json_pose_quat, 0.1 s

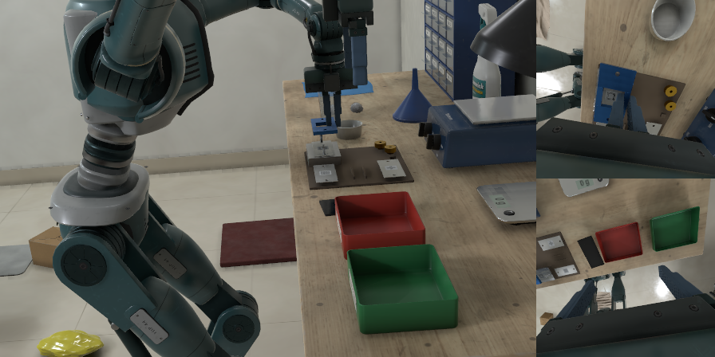R 411 -284 294, 0 0 -100, 0 -100 0, 110. L 404 167 83, 1 0 -100, 100 -1 1, 8. Base. Camera 292 -1444 549, -2 94 -34, 100 0 -8
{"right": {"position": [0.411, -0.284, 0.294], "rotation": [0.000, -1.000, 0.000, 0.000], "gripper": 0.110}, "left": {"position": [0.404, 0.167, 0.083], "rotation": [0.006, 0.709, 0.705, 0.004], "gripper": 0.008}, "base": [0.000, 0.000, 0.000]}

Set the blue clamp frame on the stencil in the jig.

{"left": {"position": [0.398, 0.163, 0.074], "rotation": [0.004, 0.710, 0.704, 0.003], "gripper": 0.006}}
